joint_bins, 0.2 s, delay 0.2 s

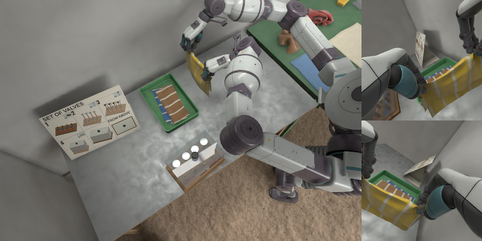R joints 128 57 -74 84 107 -62 -22, 866 -301 264, 14 16 -98, 66 72 21, 0, tips 21 46 154, 29 65 155, 5 62 154. L joints 149 4 -98 98 65 -106 127, 739 -172 246, 31 3 -95, -77 -59 -26, 0, tips 21 -47 154, 27 -65 155, 7 -63 154. Torso joints 291. Base. Camera 611 542 1268, 17 -39 -91, -96 -27 -6

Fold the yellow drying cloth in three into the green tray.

130 136 123 133 132 127 124 0 128 128 128 128 128 128 128 128 128 125 122 131 129 130 126 138 0 128 128 128 128 128 128 128 128 128 128 128 128 128
